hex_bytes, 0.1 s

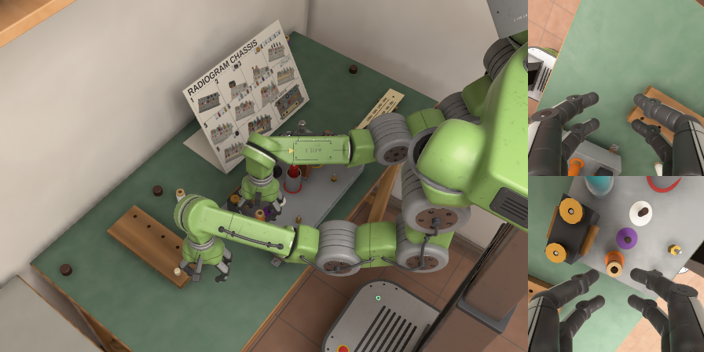R -1 1201 756, -1 100 -2, 99 1 -13, 37, tips 19 -27 146, 18 25 147, -18 23 146, -18 -23 146. L -129 1194 583, 1 100 0, -99 1 14, 42, tips 18 29 147, 18 -29 147, -18 -29 146, -18 28 147. Base. Camera 1341, 1 81 59, 100 -1 0

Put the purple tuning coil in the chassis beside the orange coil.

8A584F71C800800800B6380080080080080080080081E8078007E2807800800800800800800AAA800800800800800800800800800800800800800800800
